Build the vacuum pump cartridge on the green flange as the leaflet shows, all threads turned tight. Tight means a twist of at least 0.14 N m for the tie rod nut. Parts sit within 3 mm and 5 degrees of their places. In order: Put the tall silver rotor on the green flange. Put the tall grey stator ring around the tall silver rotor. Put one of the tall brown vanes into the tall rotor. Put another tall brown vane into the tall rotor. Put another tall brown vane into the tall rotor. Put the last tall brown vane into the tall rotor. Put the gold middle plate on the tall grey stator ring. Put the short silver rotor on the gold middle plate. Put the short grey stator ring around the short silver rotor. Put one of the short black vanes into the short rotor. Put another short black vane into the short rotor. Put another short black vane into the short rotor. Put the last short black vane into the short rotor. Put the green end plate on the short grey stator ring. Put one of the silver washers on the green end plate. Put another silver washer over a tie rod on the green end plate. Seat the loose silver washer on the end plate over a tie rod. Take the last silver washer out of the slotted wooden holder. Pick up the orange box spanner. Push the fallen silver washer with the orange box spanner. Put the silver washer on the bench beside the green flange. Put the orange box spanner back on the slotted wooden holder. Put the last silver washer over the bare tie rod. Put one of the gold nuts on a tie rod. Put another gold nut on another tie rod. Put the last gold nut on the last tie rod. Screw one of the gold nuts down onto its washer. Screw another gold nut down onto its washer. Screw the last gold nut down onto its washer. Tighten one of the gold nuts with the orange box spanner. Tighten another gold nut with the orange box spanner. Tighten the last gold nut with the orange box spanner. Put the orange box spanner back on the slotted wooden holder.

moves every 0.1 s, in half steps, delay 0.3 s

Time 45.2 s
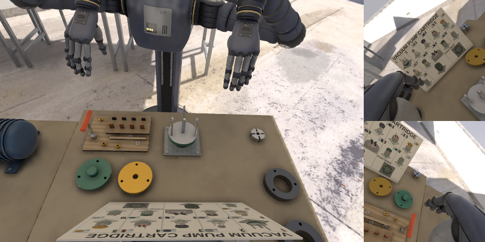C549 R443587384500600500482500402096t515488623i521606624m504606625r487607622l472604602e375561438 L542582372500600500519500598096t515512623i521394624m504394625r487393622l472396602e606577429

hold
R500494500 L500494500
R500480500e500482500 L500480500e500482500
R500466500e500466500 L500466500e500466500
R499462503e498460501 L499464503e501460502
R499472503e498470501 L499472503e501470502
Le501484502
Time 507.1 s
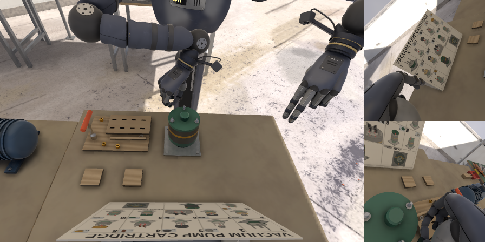C549 R502621377500600500430500429000t517537606i519555608m507543570r490541563l479539557e443557387 L583586345500600500562500578096t515512623i523395625m507394626r490460566l479461560e650535425

R477510494500454500500e446482513
R471516493500452500500e437486518
R468522492500450500500e435484522
R468522492500450500500e436476524
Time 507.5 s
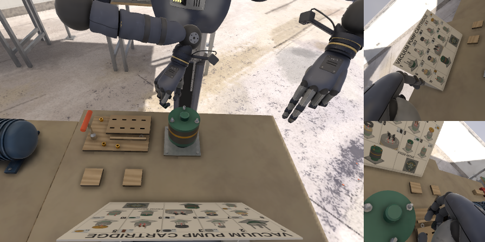C549 R500621376500600500449499414013t517527606i517567608m507543574r490540566l479539559e435551388 L583586346500600500562500578096t515512623i523395625m507394626r490460566l479461560e650535425

R470522491502450499500e439474527
R470522491502452499500e438474530
R469522490499452498500e442476532
R470522491499450498500e449476532
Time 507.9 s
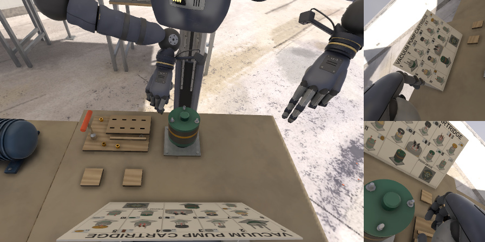C549 R492626374500600500490500401014t517526606i517567608m506543574r490540566l479539560e421546393 L583586346500600500562500578096t515512623i523395625m507394626r490460566l479461560e650535425

R468522492500450500500e448490538
R470522491500452500500e444510545
R474524494502452499500e447516546
R474526494502450499500e463506535
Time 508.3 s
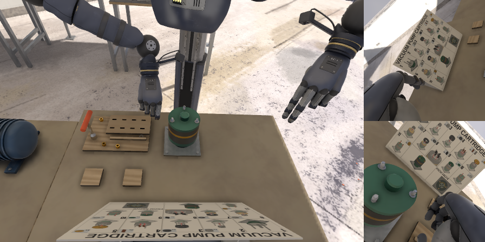C549 R486631373500600500523500403014t517526606i517567608m506543574r490540566l479539560e409542400 L583586345500600500562500578096t515512623i523395625m507394626r490460566l479461560e650535425

R477528494500450500500e479500522
R481528494499450498500e493490507
R484528494501450497500e511474488
R485528496500450500500
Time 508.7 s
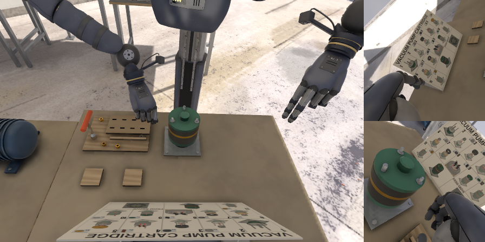C549 R480637371499600500561500421014t517526606i517567608m506543574r490540566l479539560e401543408 L583586346500600500562500578096t515512623i523395625m507394626r490460566l479461560e650535425

R487526495500454500500
R491520497500466500500
R494514499500478500500
R497510502500486500500
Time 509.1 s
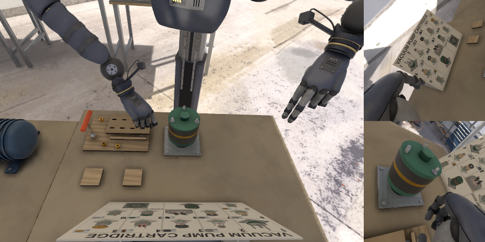C549 R477643370500600500583500445014t517526606i517567608m506543574r490540566l479539560e406537403 L583586346500600500562500578096t515512623i523395625m507394626r490460566l479461560e650535425

R498510501500488500500
R499508498500486500500
R501508497501486497500e504506495
R497510499502484499500e497516502 Le500496500
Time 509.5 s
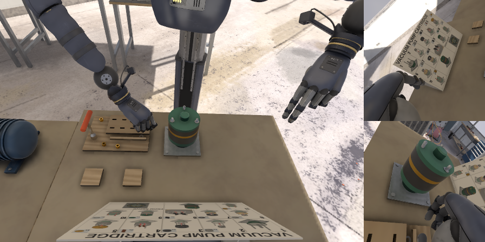C549 R475646370500600499592500460014t517526606i517567608m506543574r490540566l479539560e410535400 L583586346500600500562500578096t515512623i523395625m507394626r490460566l479461560e650535425

R491524501501472502500e497528499
R491530501501464502500
R496524498500464500500
R500524500500470500500
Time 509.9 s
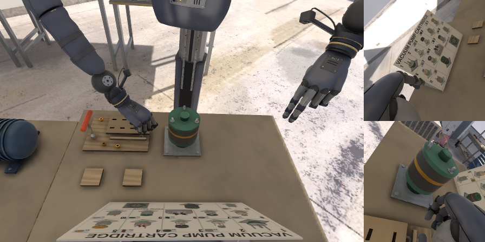C549 R475649369500600500597500475014t517526606i517567608m506543574r490540566l479539560e410538399 L583586346500600500562500578096t515512623i523395625m507394626r490460566l479461560e650535425

R502516499500478500500
R500512500500484500500
hold
R498502501500498500500
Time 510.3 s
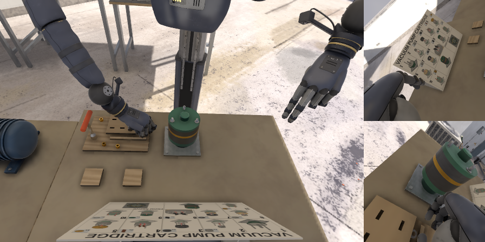C549 R474654369500600500600500496014t517526606i517567608m506543574r490540566l479539560e413544397 L583586345500600500562500578096t515512623i523395625m507394626r490460566l479461560e650534425

hold
hold
hold
R496506501497500499500
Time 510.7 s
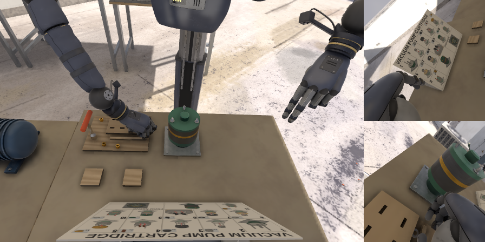C549 R474655369500600501600500501014t517526606i517567608m506543574r490540566l479539560e414544397 L583586346500600500562500578096t515512623i523395625m507394626r490460566l479461560e650534425

R491514501
R491518501e491522508
R494518499e495524506
R500518500e499522503
R500514500e499518503
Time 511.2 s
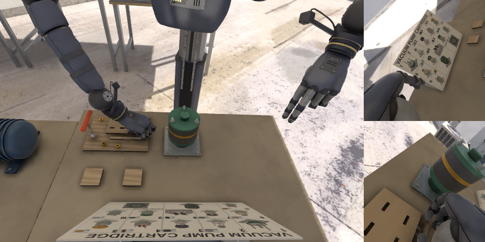C549 R473658369500600499600500501014t517526606i517567608m506543574r490540566l479539560e412547398 L583586346500600500562500578096t515512623i523395625m507394626r490460566l479461560e650534425

R500510500500498500500e499516503
R500508500e498514504
R500508500e498510504
Re498506504
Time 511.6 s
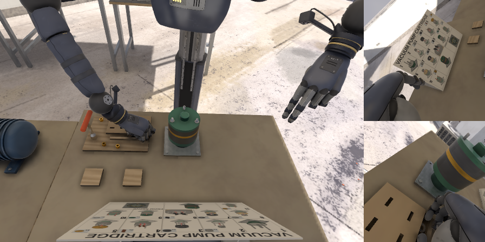C549 R473661369500600500600500502014t517526606i517567608m506543574r490540566l479539560e412551399 L583586345500600500562500578096t515512623i523395625m507394626r490460566l479461560e650535425

hold
hold
R500502500
hold
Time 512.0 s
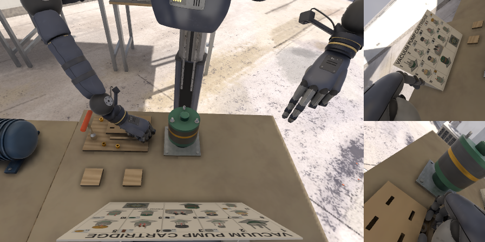C549 R473662369500600499600500502014t517526606i517567607m506543574r490540566l479539560e412553400 L583586346500600500562500578096t515512623i523395625m507394626r490460566l479461560e650534425

hold
Rt500505500i500496500
hold
Ri501495500
Ri501496501
Rt500502500i501496501
Rt500502500i500496500
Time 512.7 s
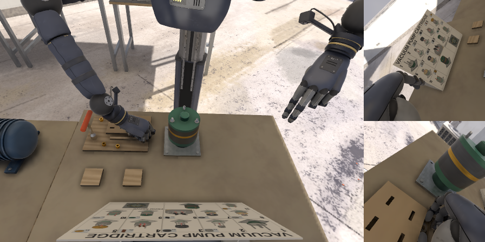C549 R473662369500600499600500502009t518530606i518564607m506543574r490540566l479539560e412553400 L583586346500600500562500578096t515512623i523395625m507394626r490460566l479461560e650534425

Rt500503500i500495500
Rt500504500i500495500
Ri501496501
Rt500501499i500499499
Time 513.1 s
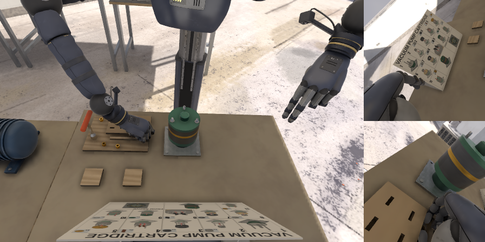C549 R473662369500600499600500502004t518532606i518559608m506543574r490540566l479539560e412553400 L583586346500600500562500578096t515512623i523395625m507394626r490460566l479461560e650534425

Rt500503497i501497497m500500497r500500497l500500498
Rl501500497
Rt500504498i501495498m500500497r500500497
Rm500500497r500500497l501501497
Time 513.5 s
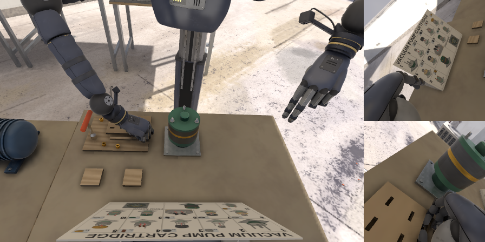C549 R473662369500600499600500502003t518533607i519558608m506543573r490540565l479539559e412553400 L583586346500600500562500578096t515512623i523395625m507394626r490460566l479461560e650534425

hold
R498498501m500500497r500500497l500500498
R498492501m500500497r500500497l500500498
R500488500
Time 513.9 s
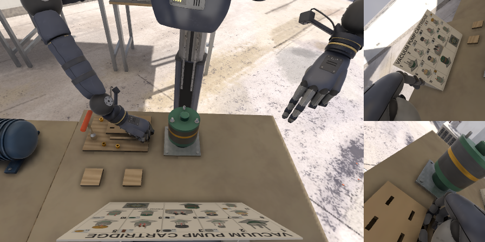C549 R473662369500600499600500502003t518533607i519558608m507543569r490540562l479540556e412553400 L583586346500600500562500578096t515512623i523395625m507394626r490460566l479461560e650534425

R500484500m500501498r500501498l500501499
R501482502
R501486502
Rm500500499r499501499l500501499
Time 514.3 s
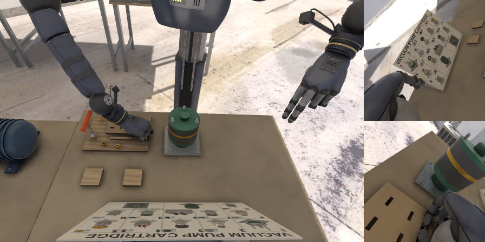C549 R473659369500600499600500502003t518533607i519558608m507544566r490540559l479540553e411551400 L583586345500600500562500578096t515512623i523395625m507394626r490460566l479461560e650534425

R500498500
hold
hold
R500484500500498500500
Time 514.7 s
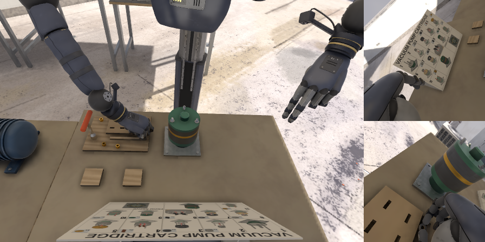C549 R473658369500600499600500502003t518533607i519558608m507544565r490542557l478541552e411549400 L583586345500600500562500578096t515512623i523395625m507394626r490460566l479461560e650534425

R500466500500496500500e489480505
R504450502500490500500e486474507
R512436504500486500500e487472506
R524422503500482500500e496458501
R539414507500476500500e510450490
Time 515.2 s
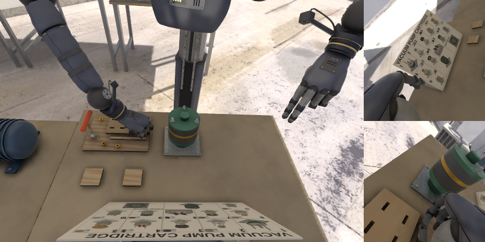C549 R473651369500600499600500506003t518533607i519558608m507544564r490542557l478541552e409545400 L583586345500600500562500578096t515512623i523395625m507394626r490460566l479461560e650535425

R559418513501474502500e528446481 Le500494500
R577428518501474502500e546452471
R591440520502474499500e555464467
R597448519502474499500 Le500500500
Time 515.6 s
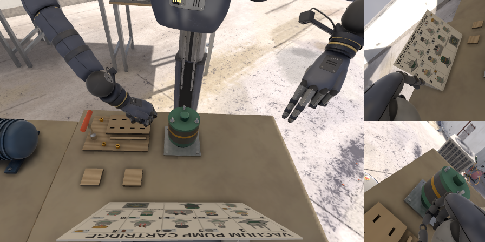C549 R481633371500600499597500523003t518533607i519558608m507544564r490542557l478541552e411534399 L583586346500600500562500578096t515512623i523395625m507394626r490460566l479461560e650534425

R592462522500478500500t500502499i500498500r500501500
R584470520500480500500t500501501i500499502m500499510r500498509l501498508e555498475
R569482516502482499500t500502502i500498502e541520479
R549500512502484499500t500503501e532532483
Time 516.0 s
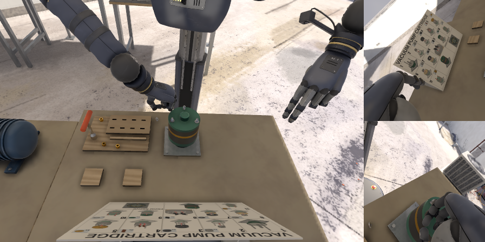C549 R499623375500600500592500539000t518536605i519553606m507544564r490542557l478541552e424527392 L583586345500600500562500578096t515512623i523395625m507394626r490460566l479461560e650535425

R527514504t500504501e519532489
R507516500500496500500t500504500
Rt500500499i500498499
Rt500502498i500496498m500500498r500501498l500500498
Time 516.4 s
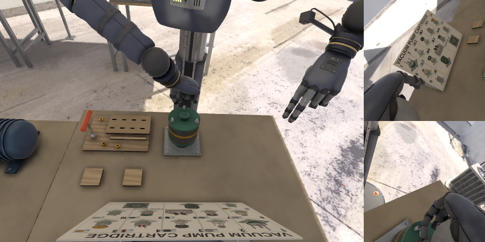C549 R513621378500600500586500551000t518539606i519552608m507543574r490540566l479539560e432532388 L583586346500600500562500578096t515512623i523395625m507394626r490460566l479461560e650535425

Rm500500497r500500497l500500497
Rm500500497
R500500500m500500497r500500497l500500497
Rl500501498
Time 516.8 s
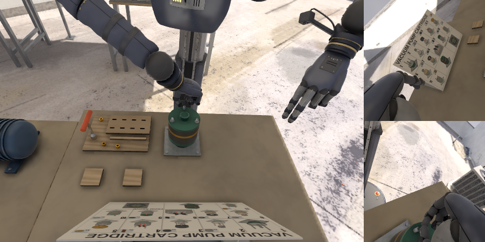C549 R513622378500600500586500551000t518540606i519551608m507543572r490540564l479539558e432533388 L583586346500600500562500578096t515512623i523395625m507394626r490460566l479461560e650535425

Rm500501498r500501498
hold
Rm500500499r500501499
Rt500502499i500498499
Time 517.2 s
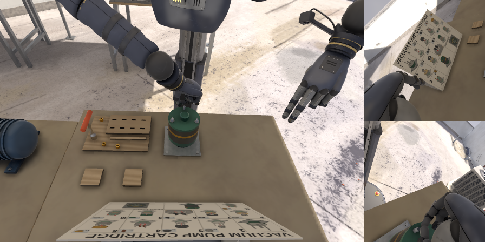C549 R513622378500600500586500551000t518540606i519551608m507543569r490540561l478540556e432533388 L583586345500600500562500578096t515512623i523395625m507394626r490460566l479461560e650535425

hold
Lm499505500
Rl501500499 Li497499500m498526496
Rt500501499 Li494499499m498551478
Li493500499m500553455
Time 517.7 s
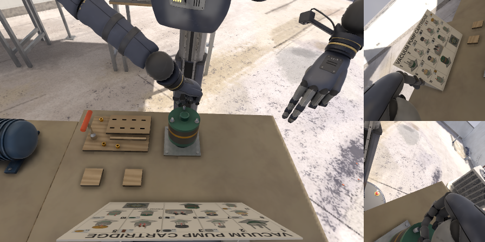C549 R513622378500600500586500551000t517540606i519551608m507544569r490541561l478540555e432533388 L583586345500600500562500578096t515512623i523395625m507394626r490460566l479461560e650535425

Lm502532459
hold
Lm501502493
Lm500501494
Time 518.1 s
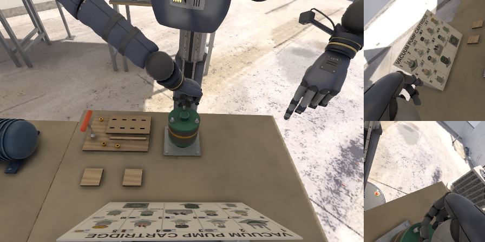C549 R513622378500600500586500551000t517539606i519551608m507544569r490541561l479540555e432533388 L583586346500600500562500578074t515512623i517395624m505452592r490460566l479461560e650535425

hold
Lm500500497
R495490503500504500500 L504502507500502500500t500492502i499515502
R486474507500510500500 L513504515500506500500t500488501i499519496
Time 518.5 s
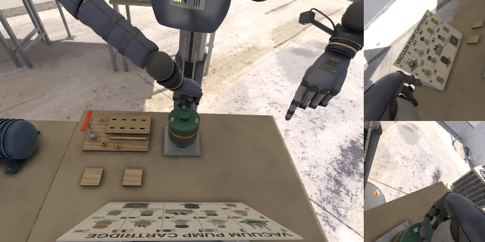C549 R513622378500600500586500551000t517539606i519551608m507544568r490541561l479540555e432533388 L583586346500600500562500578072t515512623i515395623m506457576r490460566l479461560e650535425

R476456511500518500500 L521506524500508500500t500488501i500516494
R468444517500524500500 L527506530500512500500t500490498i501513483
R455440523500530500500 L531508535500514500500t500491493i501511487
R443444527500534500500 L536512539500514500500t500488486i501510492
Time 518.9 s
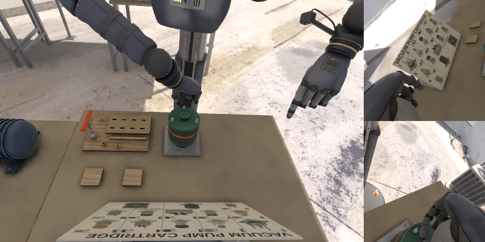C549 R511618379500600500588500547000t517539606i519551608m507544569r490541561l479540555e428527390 L585587347500600500565500576053t515503625i515412622m506457574r490460566l479461560e650533429

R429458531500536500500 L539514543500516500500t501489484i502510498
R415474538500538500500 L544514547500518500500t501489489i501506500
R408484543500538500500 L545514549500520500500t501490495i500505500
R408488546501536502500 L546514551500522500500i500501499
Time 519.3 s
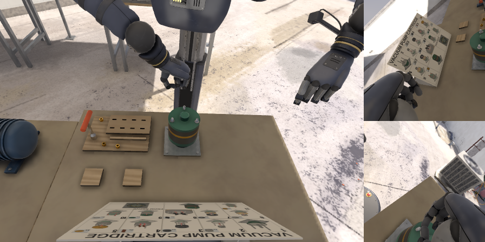C549 R501606384500600500597500524000t517539606i519551608m507544568r490541561l479540555e415513401 L592589355500600500572500569032t516488615i516426608m506457574r490460566l479461560e650529440

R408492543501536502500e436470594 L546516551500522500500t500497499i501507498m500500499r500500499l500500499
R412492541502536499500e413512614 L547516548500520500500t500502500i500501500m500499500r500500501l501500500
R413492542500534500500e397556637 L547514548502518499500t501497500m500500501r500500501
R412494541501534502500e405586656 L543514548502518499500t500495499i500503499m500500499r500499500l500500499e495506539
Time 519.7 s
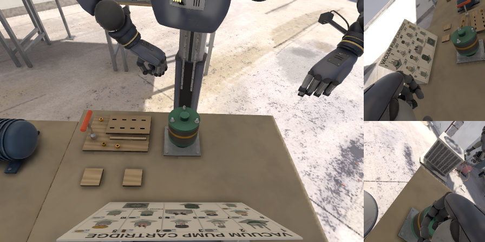C549 R480602393500600500600500496000t517539606i519551608m507544568r490541561l479540555e399503421 L602592366500600499582500557018t517477607i517432608m506457574r490460566l479461560e649527452

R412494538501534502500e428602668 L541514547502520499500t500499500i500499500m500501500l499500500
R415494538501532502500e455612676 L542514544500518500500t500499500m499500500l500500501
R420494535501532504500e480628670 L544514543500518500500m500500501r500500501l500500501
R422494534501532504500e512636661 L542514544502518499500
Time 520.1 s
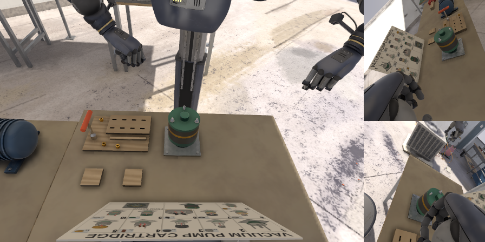C549 R462601402501600500595499469000t517539606i519551608m507544568r490541561l479540555e379521455 L612596377500600500589500545013t517474606i518435607m506457574r490460566l479461559e648528461

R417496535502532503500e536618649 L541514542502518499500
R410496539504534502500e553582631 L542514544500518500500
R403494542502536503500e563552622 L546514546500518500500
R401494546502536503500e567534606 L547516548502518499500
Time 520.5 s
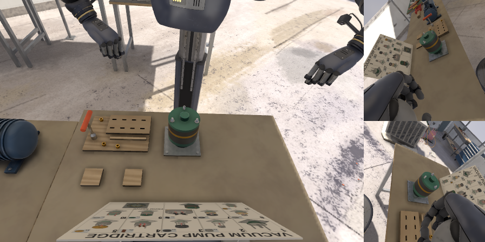C549 R445599410501600499585498447000t517539606i519551608m507544568r490541561l479540555e381549491 L622599387500600500595500532014t517474606i517433608m506457574r490460566l478461560e646529467

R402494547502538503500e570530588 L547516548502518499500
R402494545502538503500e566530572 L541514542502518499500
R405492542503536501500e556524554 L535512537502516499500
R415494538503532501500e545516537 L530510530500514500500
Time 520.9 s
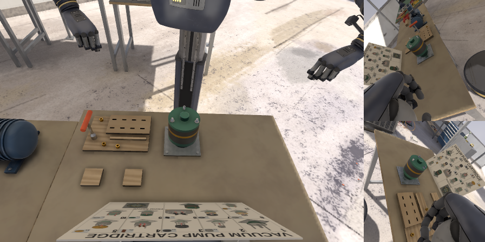C549 R422597420501600499564499424000t517539606i519551608m507544568r490541561l479540555e396559515 L633602398500600500599500517014t517474606i517433608m506457574r490460566l478461560e644529472

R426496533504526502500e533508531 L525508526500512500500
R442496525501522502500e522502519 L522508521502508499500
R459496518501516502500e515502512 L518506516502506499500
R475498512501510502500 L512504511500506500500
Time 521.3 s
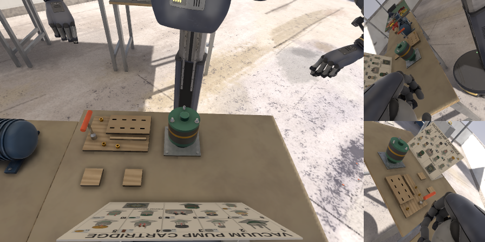C549 R406596428501600499546499411000t517539606i519551608m507544568r490541561l479540555e407563525 L639604405500600500600501507014t517474606i517433608m506457574r490460566l478461560e643530473

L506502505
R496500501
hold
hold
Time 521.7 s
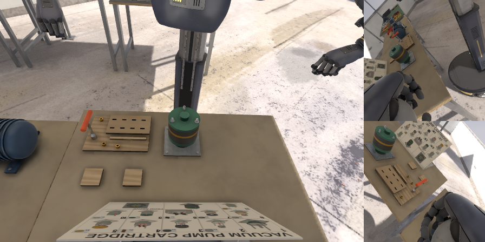C549 R398596432500600500536500407000t517539606i519551608m507544568r490541561l479540555e409564527 L642605408500600500600500502014t517474606i517433608m506457574r490460566l478461560e643530474

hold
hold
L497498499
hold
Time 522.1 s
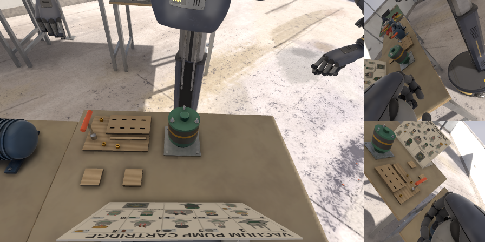C549 R398596432500600500536500407000t517539606i519551608m507544568r490541561l479540555e409564527 L643605409500600500600500502014t517474606i517433608m506457574r490460566l478461560e643530474

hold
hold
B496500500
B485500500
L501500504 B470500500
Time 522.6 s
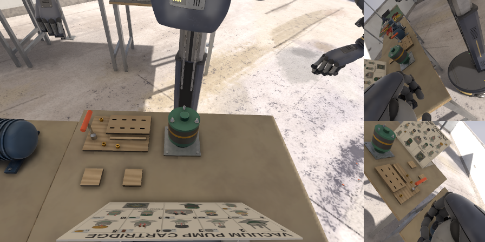C549 R398596432500600500537500407000t517539606i519551608m507544568r490541561l479540555e409563527 L642605408500600500600500502014t517474606i517433608m506457574r490460566l478461560e643529474

B457500501
B449500501
B445500501
B446500501
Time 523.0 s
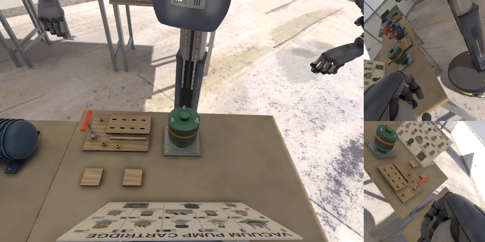C549 R400596442500600501536500407000t517539606i519551608m507544568r490541561l479540555e412563538 L645605419500600501600500502014t517474606i517433608m506457574r490460566l478461560e646529485

B453500501
B465500500
B479500500
R499502491
